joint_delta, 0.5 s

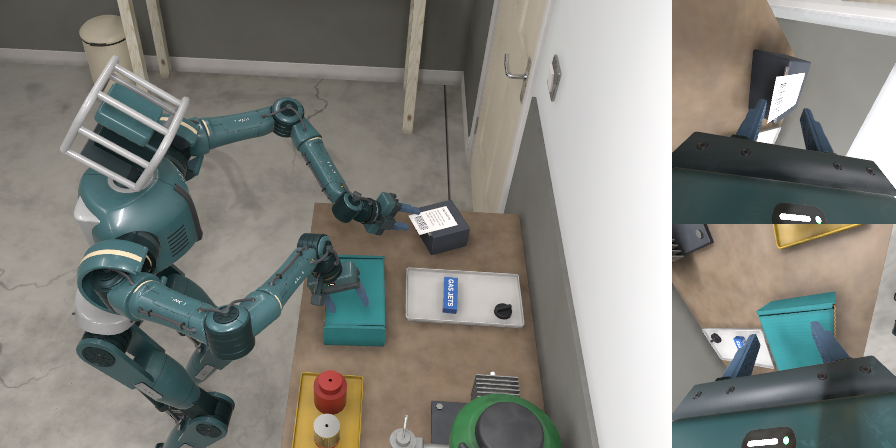R joints 105 31 -105 101 81 -72 -20, 525 -101 153, 37 2 -93, -93 -5 -37, 72. L joints 89 32 -109 87 25 -71 13, 666 236 105, 79 36 -49, 45 20 87, 49. Torso joints 350. Base. Camera 577 -1166 1547, -5 69 -73, 100 9 1

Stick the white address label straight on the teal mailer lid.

L482486502439495543489500 B500500500
